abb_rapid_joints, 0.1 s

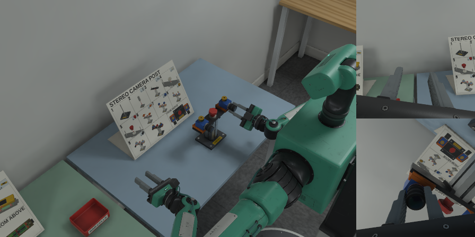R joints 22 51 -71 125 -56 -70 53, 521 -211 172, 100 1 0, -1 72 -70, 29. L joints 34 87 -77 135 -51 -60 -75, 503 387 269, 100 1 0, 1 -96 -28, 44. Torso joints 718. Base. Camera -154 943 1444, 46 -53 -71, -75 -66 0
T_ROB_R: MoveAbsJ [21.9,51.4,-70.7,125.4,-55.9,-69.7,53.2], vmax, fine, tool0;
T_ROB_R: g_MoveTo 29.2;
T_ROB_L: MoveAbsJ [34.2,86.7,-76.8,134.9,-51.1,-60.5,-75.3], vmax, fine, tool0;
T_ROB_L: g_MoveTo 44.2;
Set_torso [718.0];
Set_base [0.0,0.0,0.0];

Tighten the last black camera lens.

T_ROB_R: MoveAbsJ [18.5,50.5,-66.5,125.7,-56.1,-67.6,78.2], vmax, fine, tool0;
T_ROB_R: g_MoveTo 17.2;
T_ROB_L: MoveAbsJ [34.1,86.7,-76.8,134.9,-51.2,-60.5,-75.2], vmax, fine, tool0;
